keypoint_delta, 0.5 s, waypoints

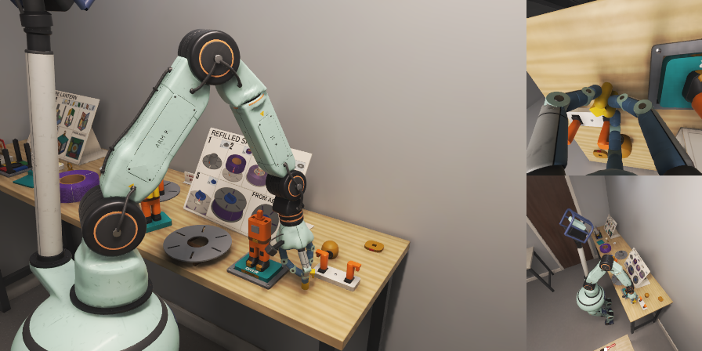R 102 661 922, 17 98 -4, -31 9 95, 25, tips 0 -29 146, -2 -1 143, -25 16 146. Base. Camera 1550, 0 39 92, 100 -1 0

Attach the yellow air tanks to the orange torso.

R501485501493502516504498488t500504499i501501501m504493498
